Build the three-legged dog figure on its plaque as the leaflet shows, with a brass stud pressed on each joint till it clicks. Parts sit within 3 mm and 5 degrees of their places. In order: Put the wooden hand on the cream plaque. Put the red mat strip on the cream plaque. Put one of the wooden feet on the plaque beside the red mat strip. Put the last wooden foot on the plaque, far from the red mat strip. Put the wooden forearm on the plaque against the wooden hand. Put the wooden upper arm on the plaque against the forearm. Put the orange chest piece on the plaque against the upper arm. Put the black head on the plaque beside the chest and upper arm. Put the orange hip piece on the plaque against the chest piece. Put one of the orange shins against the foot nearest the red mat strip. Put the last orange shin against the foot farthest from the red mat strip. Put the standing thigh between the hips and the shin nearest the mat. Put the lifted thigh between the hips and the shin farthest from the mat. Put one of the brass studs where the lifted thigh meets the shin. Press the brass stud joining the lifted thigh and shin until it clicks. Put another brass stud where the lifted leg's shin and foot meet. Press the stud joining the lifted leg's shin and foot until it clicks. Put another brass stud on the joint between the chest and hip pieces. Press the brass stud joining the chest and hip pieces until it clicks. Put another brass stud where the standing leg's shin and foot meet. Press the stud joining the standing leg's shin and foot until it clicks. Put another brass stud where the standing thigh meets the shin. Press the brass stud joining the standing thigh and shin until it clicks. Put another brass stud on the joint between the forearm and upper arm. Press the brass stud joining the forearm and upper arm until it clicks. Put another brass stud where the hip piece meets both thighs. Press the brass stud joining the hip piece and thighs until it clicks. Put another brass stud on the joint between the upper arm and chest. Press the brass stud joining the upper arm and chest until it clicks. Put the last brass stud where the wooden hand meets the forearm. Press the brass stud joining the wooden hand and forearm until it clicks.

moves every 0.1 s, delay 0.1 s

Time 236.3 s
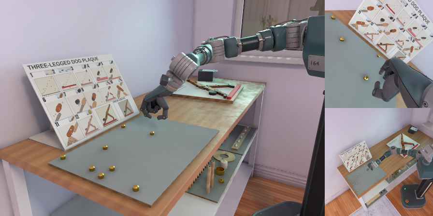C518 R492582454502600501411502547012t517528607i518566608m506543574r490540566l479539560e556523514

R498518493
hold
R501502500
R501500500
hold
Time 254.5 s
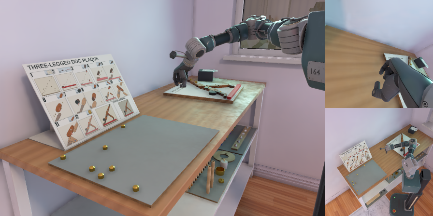C518 R520570537501600499455501589013t518528606i517566607m506544574r490541566l479539560e601499543

R475505436500492499500
R475505436500492500500
R476504436500493500500
R476504437500493500500
R475504437500493500500
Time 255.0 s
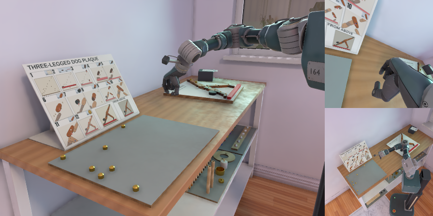C518 R508571505501600500444501583013t518528606i517566607m506544574r490541566l479539560e576511536

R475505437500492500500e464512481
R475505437500492500500e464510477
R475504437500492500500
R476505437499493499500
R476505437499493500500
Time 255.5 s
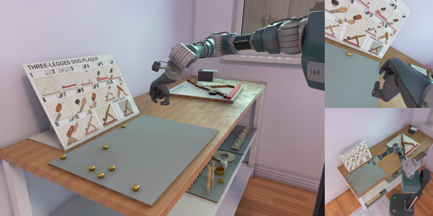C518 R496573474501600500433501574013t518528606i517566607m506544574r490541566l479539560e552519519

R476505437500493500500
R476504437500492500500
R476504437500492500500e477505464
R476504438500492501500e479501463
R476505437500493501500
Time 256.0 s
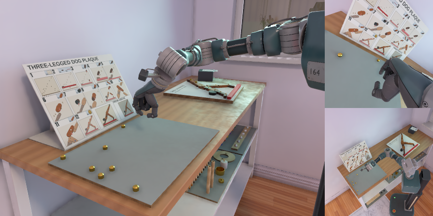C518 R484575442502600500424501565013t518528606i517566607m506544574r490541566l479539560e535524494

R475505437499493500500
R475506437499492500500
R475506438500492500500
R477508439500493500500e493499456
R479513445500493501500e496500460
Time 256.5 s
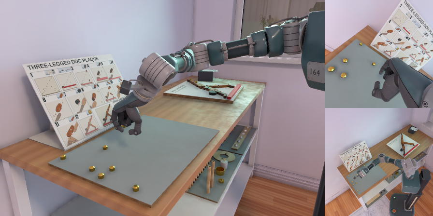C518 R472577411502600500416502554013t518528606i517566607m506544574r490541566l479539560e528525465

R482518455499494501500e499502469
R487521471499496501500e502507485
R492521485e502508498
R496515495500499500500
hold
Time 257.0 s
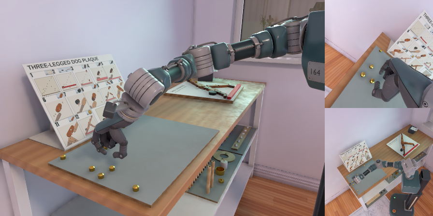C518 R465585395502600500412501548013t518528606i517566607m506544574r490541566l479539560e529528450

hold
hold
R500511498
R501519497500499500500
R501524497
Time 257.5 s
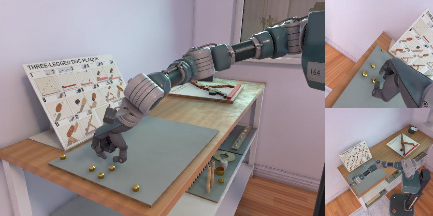C518 R466588394502600500412502547013t518528606i517566607m506544574r490541566l479539560e529530450

R499520498
R499513499
hold
hold
hold
Rt500503500i501495500
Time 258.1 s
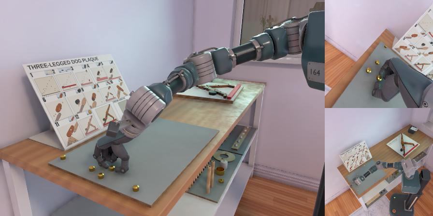C518 R466593394502600500411502546013t518528606i517566607m506544574r490541566l479539560e530532450

hold
Rt500503500i501495500
Rt499503500i500495500
Ri500495500
Rt500503500i500495500
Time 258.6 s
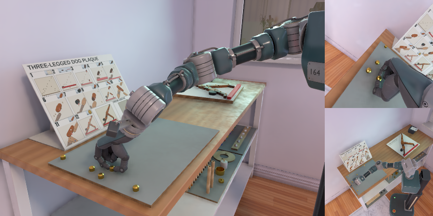C518 R466593394502600500411502546005t517532606i518559608m506544574r490541566l479539560e530532450

Rt500500499i500499499r500500499l500500499
Rt501502498i501497498m500500497r500500497l500500497
hold
Rt501504499i501496498m500500497r500500497l501500497
R498501498t500503499m500500497r500500497l501501498
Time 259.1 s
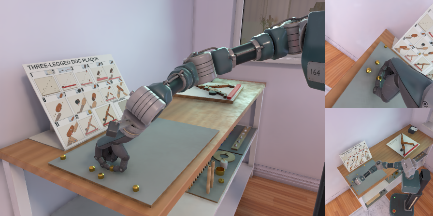C518 R466593394502600500411502547004t518533606i519558608m507544571r491541563l479539557e530532450

R498497498m500500497l501501498
R498490498m500500497r499500497l500500498
R499480499500501500500
R501468502500503500500m500500497r500501497l500500498
R503456508500505500500e493477527
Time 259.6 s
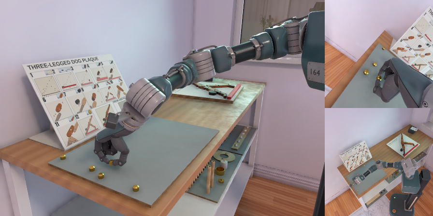C518 R467585395501600500412501548003t518533606i519559608m507544567r490541559l479540554e529529451

R508452519500506500500
R515456534501507500500m500501499r499501499l500501499
R522468546501508500500
R526482555500508499500
R527494559500508499500e513497571
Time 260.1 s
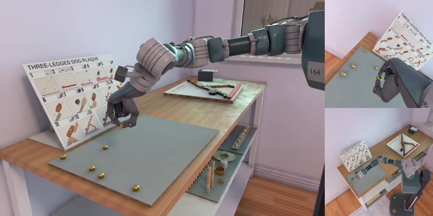C518 R475565413500600499419501559004t518533606i519559608m507545564r490542557l478541552e528521471

R528500561501508499500
R529502560501508499500
R529503560501508499500
R529502560501508499500
R529503561501508499500e540493566
